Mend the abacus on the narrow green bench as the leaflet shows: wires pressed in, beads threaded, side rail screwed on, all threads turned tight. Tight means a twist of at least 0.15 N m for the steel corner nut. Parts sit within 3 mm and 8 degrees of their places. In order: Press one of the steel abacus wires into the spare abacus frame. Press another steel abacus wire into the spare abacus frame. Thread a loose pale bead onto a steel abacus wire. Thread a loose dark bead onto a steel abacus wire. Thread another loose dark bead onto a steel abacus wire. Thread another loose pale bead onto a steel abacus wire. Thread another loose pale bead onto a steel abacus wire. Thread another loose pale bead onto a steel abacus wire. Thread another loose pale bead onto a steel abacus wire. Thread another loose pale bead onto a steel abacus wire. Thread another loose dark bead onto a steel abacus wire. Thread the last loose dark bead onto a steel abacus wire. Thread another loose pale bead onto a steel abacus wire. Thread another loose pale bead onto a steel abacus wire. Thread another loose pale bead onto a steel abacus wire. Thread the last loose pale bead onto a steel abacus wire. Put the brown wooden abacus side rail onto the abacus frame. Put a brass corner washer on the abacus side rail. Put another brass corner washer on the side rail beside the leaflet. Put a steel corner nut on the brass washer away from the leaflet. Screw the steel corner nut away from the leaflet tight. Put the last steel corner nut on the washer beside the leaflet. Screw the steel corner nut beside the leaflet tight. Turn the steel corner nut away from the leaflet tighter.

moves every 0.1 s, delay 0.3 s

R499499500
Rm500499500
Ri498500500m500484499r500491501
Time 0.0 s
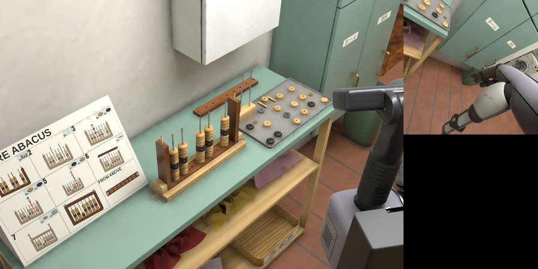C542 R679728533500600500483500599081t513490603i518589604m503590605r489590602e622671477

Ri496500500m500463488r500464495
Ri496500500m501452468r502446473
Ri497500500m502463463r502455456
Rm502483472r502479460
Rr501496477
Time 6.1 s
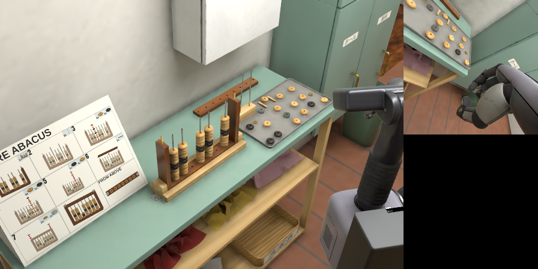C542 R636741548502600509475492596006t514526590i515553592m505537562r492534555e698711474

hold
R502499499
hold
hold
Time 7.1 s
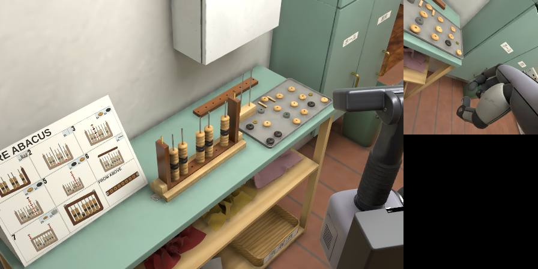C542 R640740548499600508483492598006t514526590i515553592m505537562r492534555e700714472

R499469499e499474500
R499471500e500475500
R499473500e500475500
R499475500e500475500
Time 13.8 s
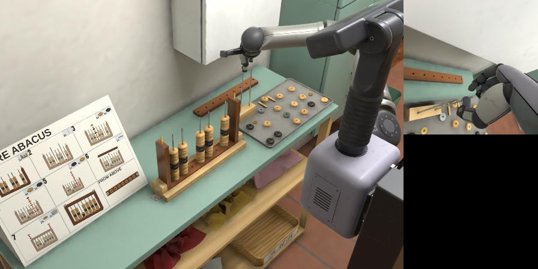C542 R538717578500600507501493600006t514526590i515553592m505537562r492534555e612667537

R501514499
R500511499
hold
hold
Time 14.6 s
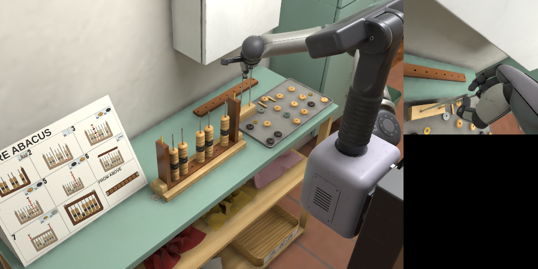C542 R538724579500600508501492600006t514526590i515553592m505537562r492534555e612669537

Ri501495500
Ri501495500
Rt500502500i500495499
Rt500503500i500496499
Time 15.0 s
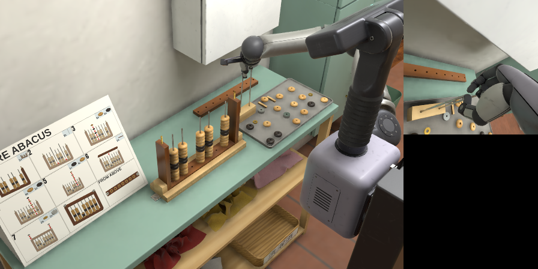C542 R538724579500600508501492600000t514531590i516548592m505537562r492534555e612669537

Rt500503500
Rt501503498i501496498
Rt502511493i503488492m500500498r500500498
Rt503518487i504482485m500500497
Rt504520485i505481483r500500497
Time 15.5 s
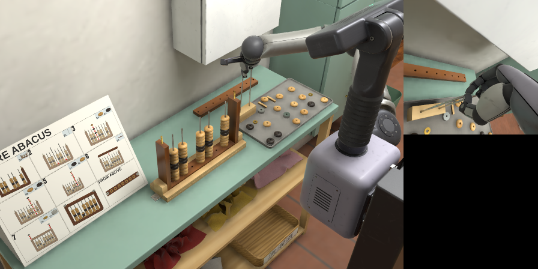C542 R538724579500600508501492600000t514533591i516545592m505537562r492534555e612669537

R500499498t503517488i504483486m500500497
R500494499t502513492i503486491m500500497r500500498
R500488499t501510494i502489493r500500498
R500480499m500500497r500500498
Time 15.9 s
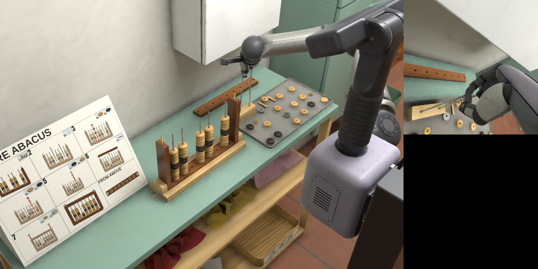C542 R538724579500600508501492600000t515533591i516544592m505537560r492534553e612669537

R500475498r500500498
R498475497500499500500
R495480494500498500500m500500498r500500498e501496498
R489487486500495500500
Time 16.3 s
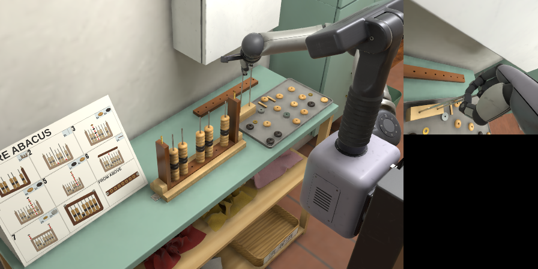C542 R538720579500600508501492600000t514532591i516544592m506537556r492534551e612667537

R482494478500491500500
R472498468500487500500m500501498r500501499
R465499461500484500500
R461500456500482500500e480496497
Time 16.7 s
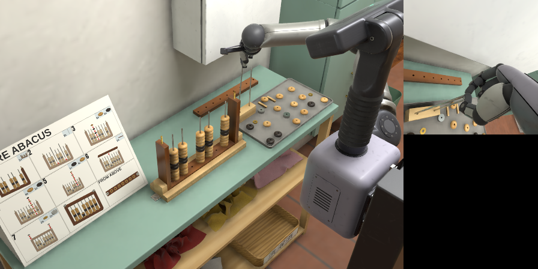C542 R536714576500600508498492600000t514532591i516544592m506537554r492534549e611665536

R460500454500481500500e478497497
R460500454500481500500t502510494r500501499e476497496
R460499454500481500500e474495494
R460500453500481500500e473496493
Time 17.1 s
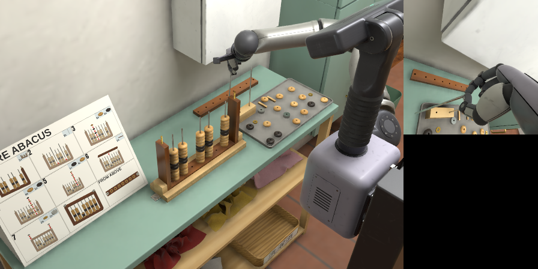C542 R523714563498600508478492597000t514532591i516544592m506538552r492535548e604664535

R460499453500481500500e472497492
R460500454499481500500e471499491
R460500455499481500500e470500490
R463499458499483501500e472500490
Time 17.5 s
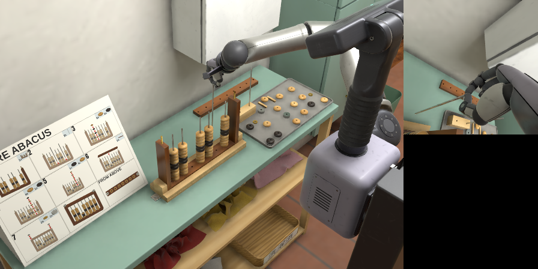C542 R509714547497600508456492589000t514532591i516544592m506538552r492536547e595662532

R468499463500485501500e475501490
R477499472500489501500e482500492
R485500481500492500500e488501495
R492499490
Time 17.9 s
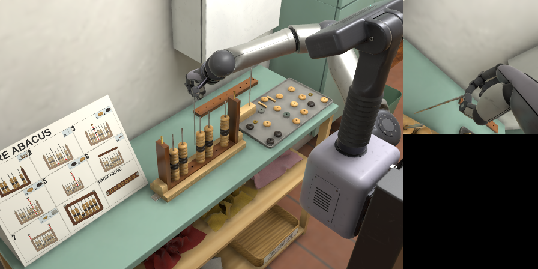C542 R495714531495600506437493577000t514532591i516544592m506538552r492536547e584662529

hold
hold
hold
R502500497
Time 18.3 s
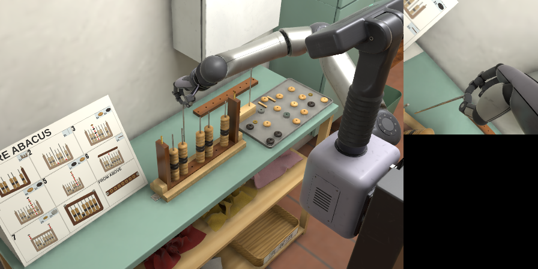C542 R490714525495600505430493571000t514532591i516544592m506538552r492536547e581662527

R504502494501500500500
R508504489
R511506485502500500500
R513507482502500501500
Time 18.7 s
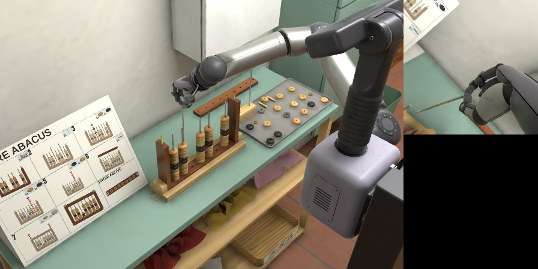C542 R490714525495600505430492571000t514532591i516544592m506538552r492536547e581662527

R513507482502500500500
R511506485502500500500
R508504489e501501501
hold
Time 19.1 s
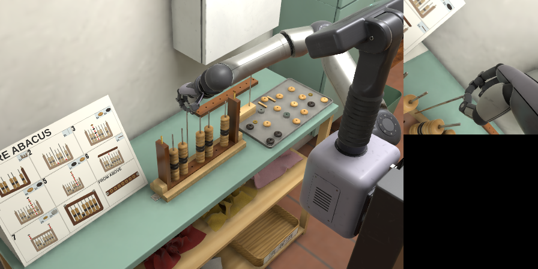C542 R494717519494600508430490571000t514532591i516544592m506538552r492536547e582660527

hold
R500500499
hold
hold
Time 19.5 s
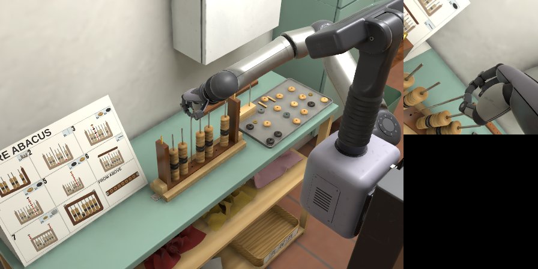C542 R496718517494599509430490571000t514532591i516544592m506538552r492536547e583660527

R500501496
R500503494501500499500
R500504493
R500504495
R500503497
R500503499
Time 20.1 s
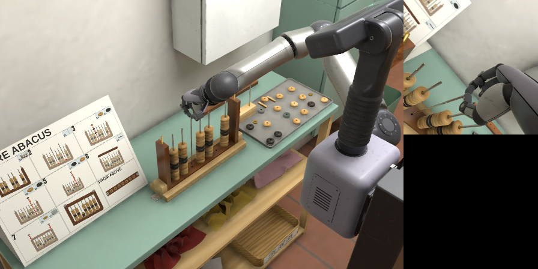C542 R496719516495599509430490571000t514532591i516544592m506538552r492536547e582660527

R500504499
R500504499
hold
hold
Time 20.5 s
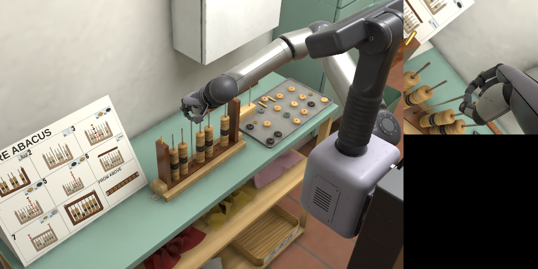C542 R496720515495599510430490571000t514532591i516544592m506538552r492536547e581661527

hold
R500501499
R500502499
R500503499
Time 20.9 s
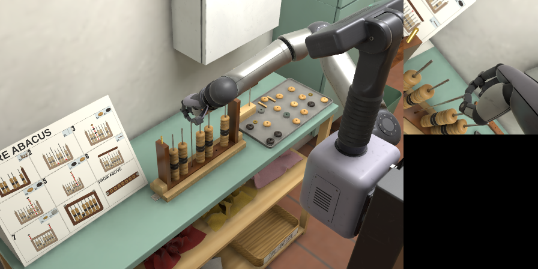C542 R496721515495599510430490571000t514532591i516544592m506538552r492536547e581661527

R500503499
R500503499
R500503499
R500504499
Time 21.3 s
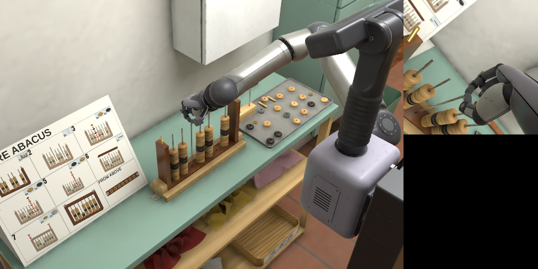C542 R496722515495599510430490571000t514532591i516544592m506538552r492536547e581661527

R500507499t502511493i502489492
R500509499t503514491i503487490
R500511500t503516490i503485489
R500511500t504518489i504483488
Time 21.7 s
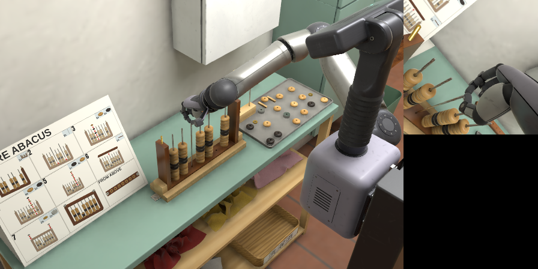C542 R496723515495599510430489571000t514532591i516544592m506538552r492536547e580661527

Rt504519488i504482486
R500510500499500499500t505521486i505480484
Rt504521486
hold
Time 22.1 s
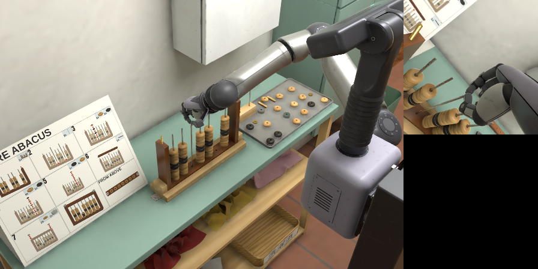C542 R496723515494599510430489571000t514532590i516544591m506538552r492536547e580662527

hold
R500507500
R500503500
R500501500
R500500500
R500498500
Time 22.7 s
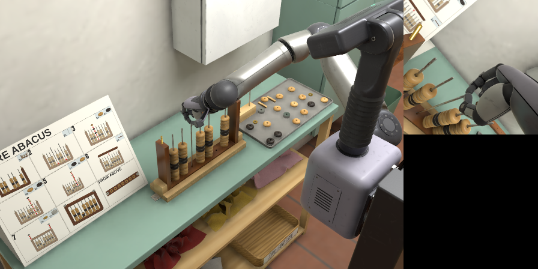C542 R496723515494599509430489571000t514532590i516544592m506538552r492536547e580662527

hold
R500498499
R500498499
hold
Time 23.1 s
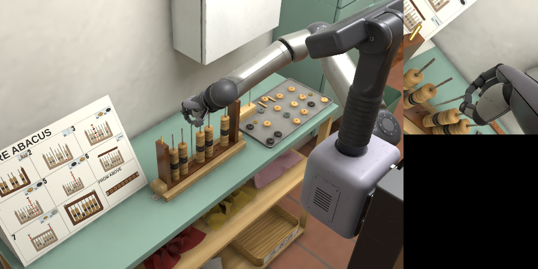C542 R496723515495599509430490571000t514532591i516544592m506538552r492536547e581661527

hold
R500499499
R500500499t503517488i504484487
Rt501506497i501494497
Rt500499500i500501500
Rt500498500i500502500
Rt500496500i499504500
Rt500495500i499505500
Rt500494500i499509500m500499504r500499504
Ri499507499m500498506
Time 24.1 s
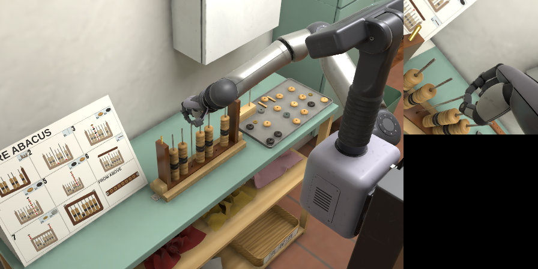C542 R496723515495599509430490571000t514531591i516545593m506538552r492536547e581661527

Rm500499507r500500505
Rm500500505r500499505
R500499499m500500504
R500495499t500501500i500499500r500499503
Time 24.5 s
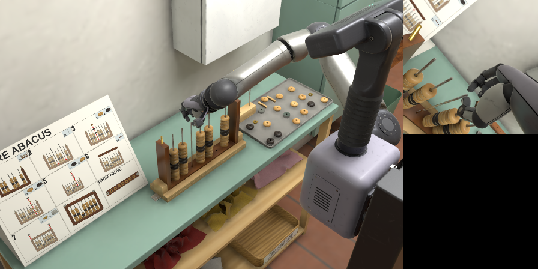C542 R496723515495599509430490571007t514525591i515553592m506536557r492535550e581661527

R500489499m500500502
R501479500e506495500
R503472501t500500499e509493500
R507472506500502500500
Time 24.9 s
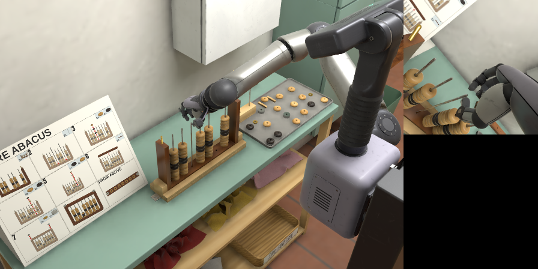C542 R496722515495599509430490571007t514525591i515554592m506536561r492534555e581661526

R512478511500504500500
R521487519500507500500
R529493527500510500500
R537497535500513500500e535502513
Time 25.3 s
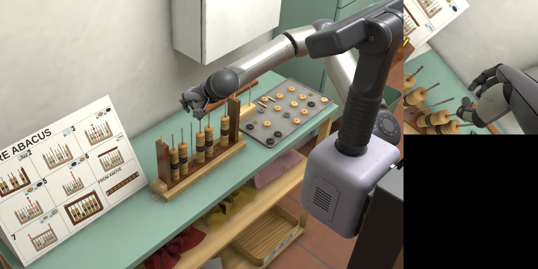C542 R497713516495599509431490572006t514526590i515553592m506536562r492534555e585658527

R542498540500515500500e539506514
R545500542499516500500
R545500542499516500500
R545500543499516500500
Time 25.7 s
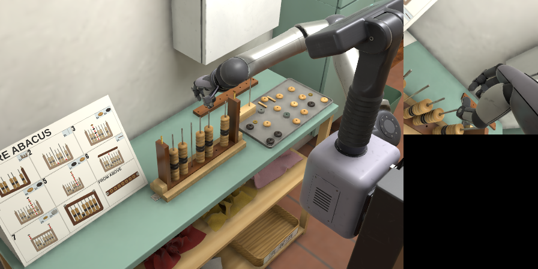C542 R508711526496599510441490580007t514526590i515553592m506536562r492534555e597658530

R543500544500516500500e539512508
R540502547500516500500
R536504550500516500500
R532506553500516500500
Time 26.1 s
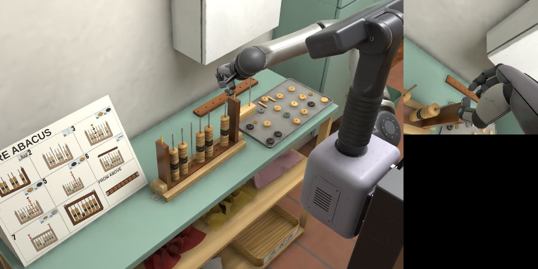C542 R526711544497600509460491591007t514526590i515553592m506536562r492534555e612661534

R527506554500516500500
R523508555500516500500e508513504
R519509555500516500500e501512505
R516510551500514500500
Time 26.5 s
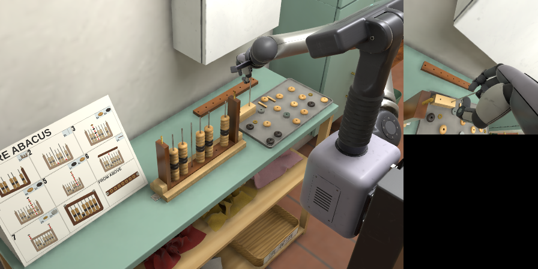C542 R538713560498600509476491597007t514526590i515553592m506536562r492534555e621666535

R512508543500512500500
R508506530500508500500
R505502519500506500500
R503501509
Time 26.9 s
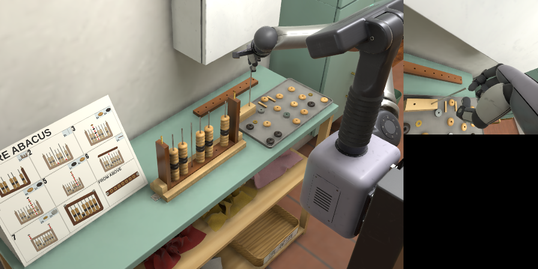C542 R545716580500600508495492600007t514526590i515553592m506536562r492534555e620669537

hold
hold
hold
R499502498
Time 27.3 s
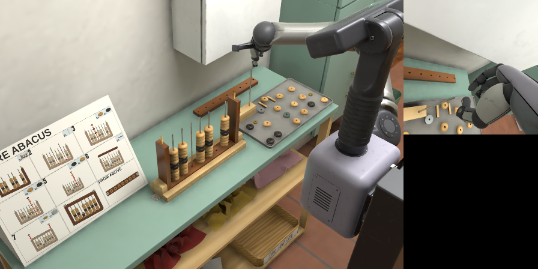C542 R547718587500600507502493600007t514526590i515553592m506536562r492534555e619670537

R498505498501500500500
R497511497
R496515497
R497515497
R498511498
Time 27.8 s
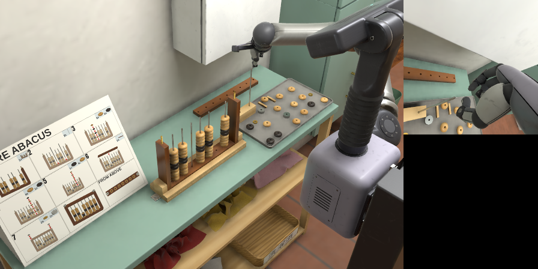C542 R546719587500600508502492600007t514526590i515553592m506536562r492534555e619670537

R499506498
hold
R500500499
hold
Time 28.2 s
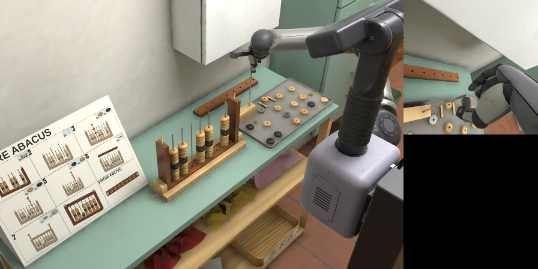C542 R545724586500600508502492600007t514526590i515553592m506536562r492534555e618671538

Rt501504501i501495500
hold
Rt500504500i500495500
Rt500503500i500495500
Ri501495500
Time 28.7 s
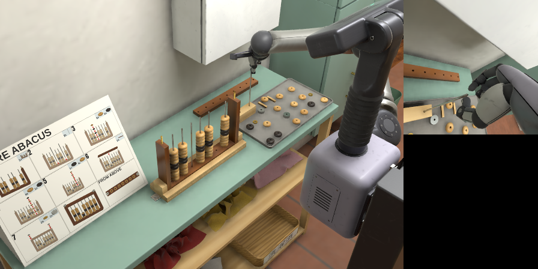C542 R546724586500600508502492600003t515528591i515550592m506536562r492534555e618671538

Rt500503500i501495499
Rt500503500
Rt500504500
R500496499t500503498i500497498
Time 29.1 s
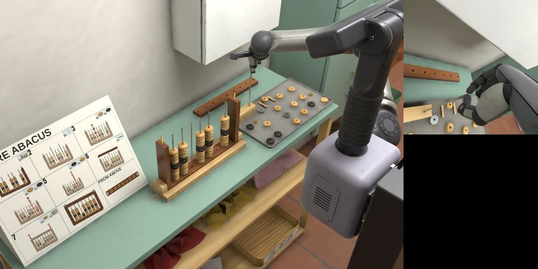C542 R546724586500600508502492600000t515531591i516545592m506536562r492534555e618671538

R500491498t501511493i502489493m500500498r500500498
R499484498t503518487i504482486m500500497
R499476498t504520485i505481484r500500497e502496498
R498474497500499500500t504521484i505480483m500500497
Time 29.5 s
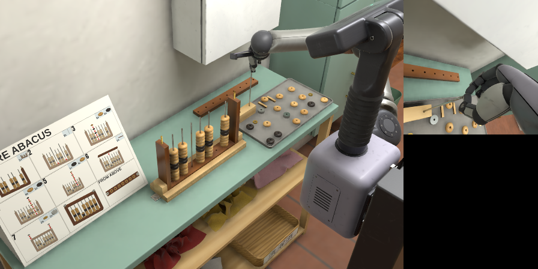C542 R546723586500600508502492600000t514532591i516544592m506536562r492534555e618671538

R497477496m500500497r500500498
R493484491500496500500r500500498
R486491484500492500500m500500497r500500498
R479497475500487500500
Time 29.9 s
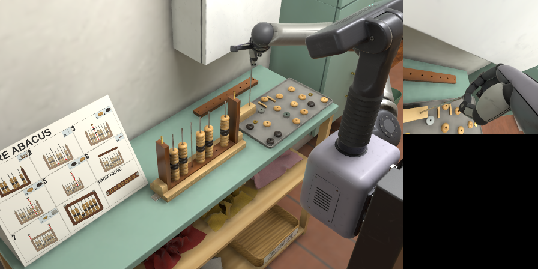C542 R545715586500600508501492600000t515532591i516543592m506537558r492534552e618669537

R472499467500483500500m500500497r500500498
R467500460500480500500e492498500
R465499457500478500500
R464500456500477500500m500501499r500501498
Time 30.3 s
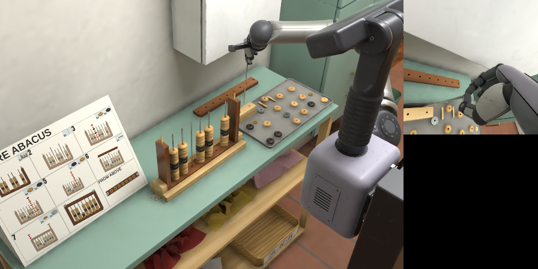C542 R538714579499600508487492599000t515532591i516543592m506537555r492534550e617667536

R464500456500477500500
R464500456500477500500
R464499457500477500500e482498499
R466499460499479500500r500501499
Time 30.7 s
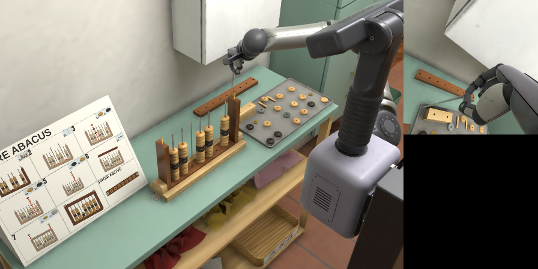C542 R526714564497600508461492592000t515532591i516543592m506537553r492535548e612665536

R470500464499481500500
R476500471499485500500
R483499479500490500500
R490499487500494501500
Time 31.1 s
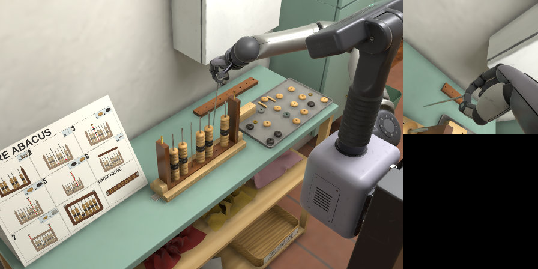C542 R512714548496600506436492577000t515532591i516543592m506537553r492536547e605664535

hold
hold
hold
R501498503
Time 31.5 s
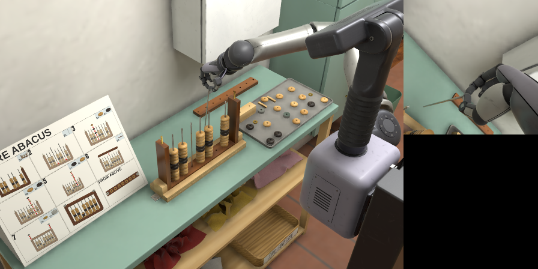C542 R509714544494600506431492572000t515532591i516543592m506537553r492536547e602664535

R502496506
R503495509
R503495509
R502496506
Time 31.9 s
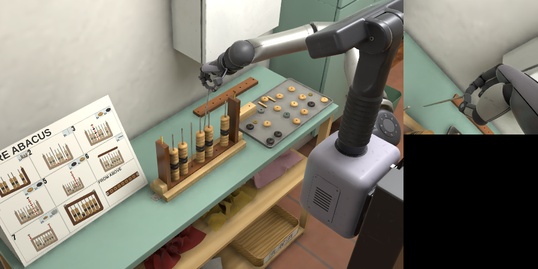C542 R509713545494600506431492572000t515532591i516543592m506537553r492536547e603664535

hold
hold
R500499499
hold
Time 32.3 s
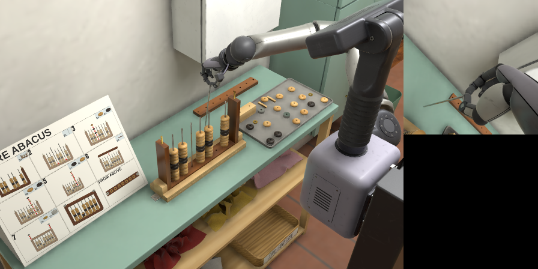C542 R510712548494600506431492572000t515532591i516543592m506537553r492536547e604664535

R500499500
R500498502
R501496506
R503495508
R503495509
R502496506
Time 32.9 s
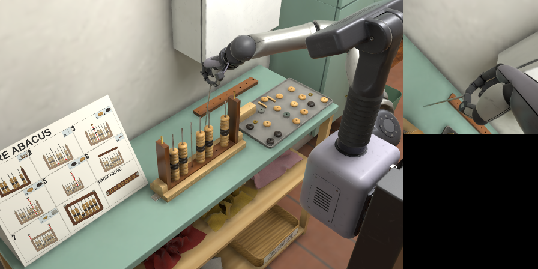C542 R510712549494600506431492572000t515532591i516543592m506537553r492536547e605664535

hold
hold
hold
R501501496500500499500
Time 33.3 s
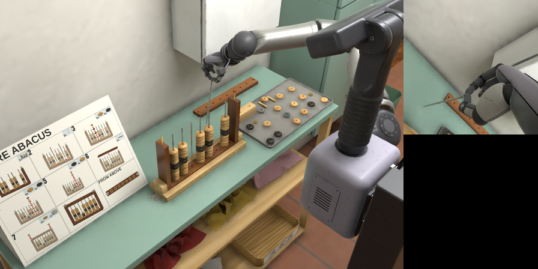C542 R511711552494600505431492572000t515532591i516543592m506537553r492536547e606664535

R502503492e500503501
R503506485498500498500
R504508480497500497500
R505509475497500496500
R506510473497500496500
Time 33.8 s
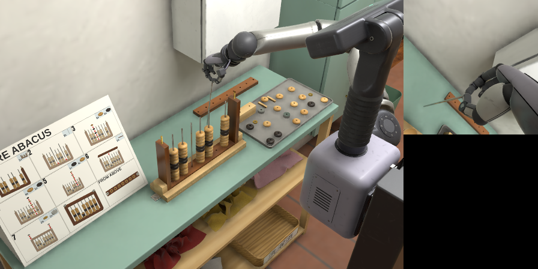C542 R512712549496600504431494572000t515532591i516543592m506537553r492536547e606665535

R506511473496500496500
R506510475496500497500
R505508480497500497500
R503505486
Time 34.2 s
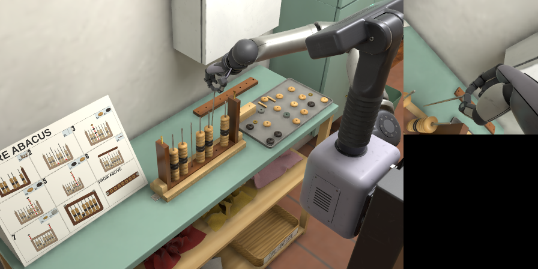C542 R514716541500600501430500572000t515532591i516543592m506537553r492536547e605664535

R501503492
R500501496
hold
Rt503522483
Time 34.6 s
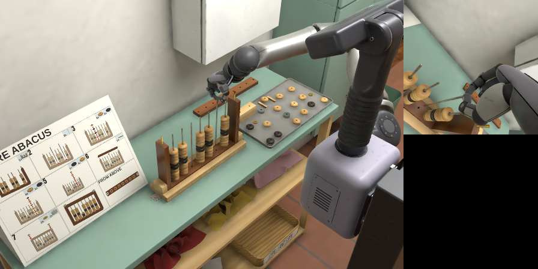C542 R515718535502600498431503572000t515532591i516543592m506537553r492536547e605663535

hold
hold
R500500496499500500500
R500501494499500499500
R500502494
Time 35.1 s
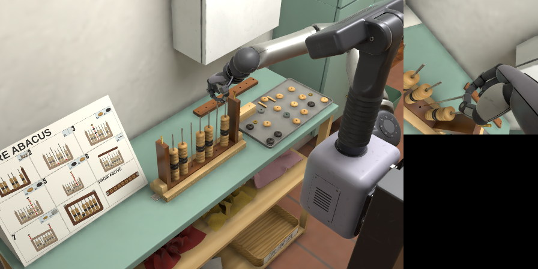C542 R515718535502600498431503572000t515532591i516543592m506537553r492536547e604663535

R499503495e498504502
R499504497e499504503
R500504498
R500503499
